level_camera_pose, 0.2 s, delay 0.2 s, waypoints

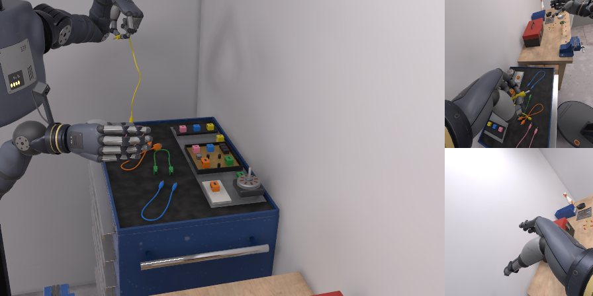R -148 463 985, 91 4 41, 40 -28 -87, 96, tips 15 -12 123, 21 106 124, 4 106 125, -13 107 122, -28 104 102. L -276 436 1551, -15 96 -21, -80 1 61, 0, tips 18 -35 107, 18 -55 109, 6 -45 63, -10 -43 56, -22 -42 51. Base. Camera 841, 3 45 89, 100 -6 0
R463616496591504541540472413096t500500500i500500500m500500500r500500500l500500500 L431609638485596479420501561000t500500500i500500500m500500500r500500500l500500500 B500500500

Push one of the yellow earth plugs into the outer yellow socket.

L431609638485597479420501560000t503477485i506522481m500500501l501501501
